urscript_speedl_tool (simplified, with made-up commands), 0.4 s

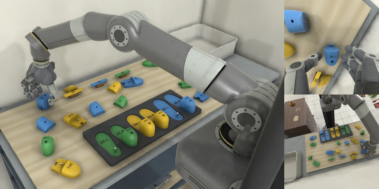R -394 718 946, -15 99 8, -87 -17 47, 60, tips 0 -43 176, 30 49 178, 0 41 178, -30 49 178. Base. Camera 781, 2 59 81, 100 -3 0

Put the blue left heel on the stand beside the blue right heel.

speedl(in_tool([0.001, -0.001, 0.006, 0.00, 0.00, 0.00]), a=5)
rq_move(173)
set_thumb([0.000, 0.024, 0.000])
set_index([0.000, 0.000, 0.000])
set_middle([0.000, -0.026, 0.000])
set_ring([0.000, 0.000, 0.000])
set_base([0.000, 0.000, 0.000])
